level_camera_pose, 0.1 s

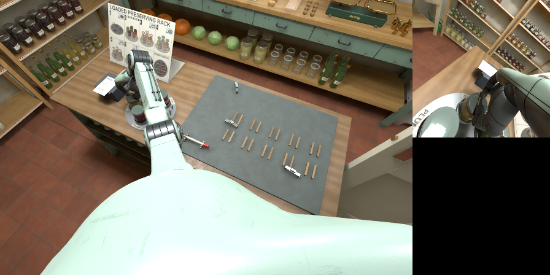R -360 709 640, 2 100 -1, -89 2 46, 10, tips 22 35 128, 24 75 130, 8 54 76, -14 52 67. Head -17 60. Camera 796, 0 87 50, 100 0 0
R410677410502600499411502546010t500500500i500500500m500500500r500500500 E500500

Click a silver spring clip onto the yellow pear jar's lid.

R410678410502600499411502546016t501495501i500505500
